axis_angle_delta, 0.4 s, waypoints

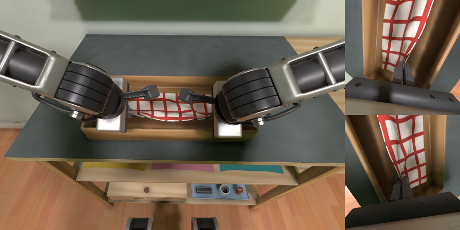R 381 -110 830, 48 -1 -88, 88 -2 48, 3. L 395 121 831, 49 -1 -87, -87 2 -49, 4. Base. Head 0 52. Camera 115 0 1181, 61 0 -79, 0 -100 0

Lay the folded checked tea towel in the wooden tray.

right position: -0.5 0.0 1.0; rotation: 0.04 0.83 -0.56 0.6; gripper: 1.5
left position: -0.9 0.2 0.7; rotation: -0.02 0.93 -0.37 1.2; gripper: 1.5
base: 0.0 0.0 0.0
